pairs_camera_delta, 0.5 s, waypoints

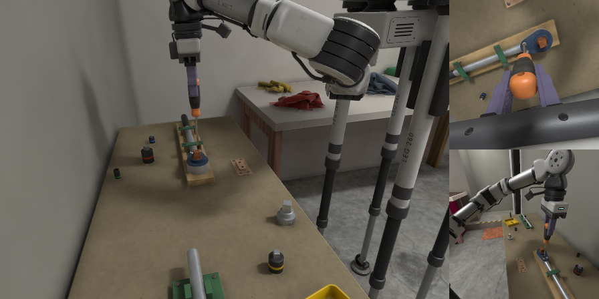R -76 -148 700, 5 90 44, 7 44 -90, 29. Camera 392, -4 -90 -44

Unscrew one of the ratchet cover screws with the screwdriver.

position x=+0 y=+5 z=+3 rotation rx=-0.4 ry=-9.9 rz=-4.8 grip=-9
